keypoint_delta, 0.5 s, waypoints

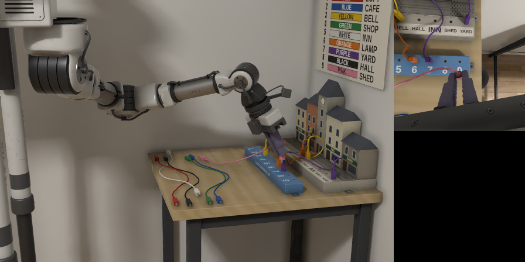R 224 404 1325, 45 89 3, 42 -18 -89, 11. Base. Camera 517, 0 25 97, 100 0 0

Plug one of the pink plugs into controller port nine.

R517543491542472515526483531 B500500500
